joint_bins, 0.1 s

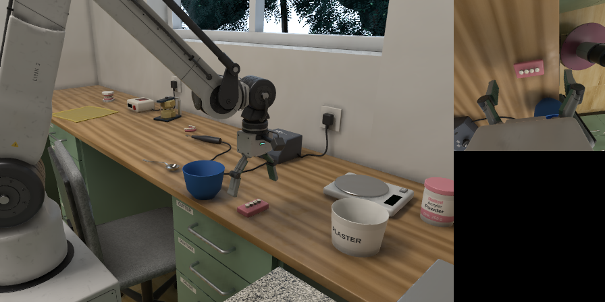R joints 17 19 134 0 90 74, 546 -160 68, 0 0 -100, -100 2 0, 126. Torso joints 287. Base. Camera -86 -771 485, 62 71 -34, 75 -66 0

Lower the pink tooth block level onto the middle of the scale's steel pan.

128 129 130 128 128 128 255 128 128 128 128
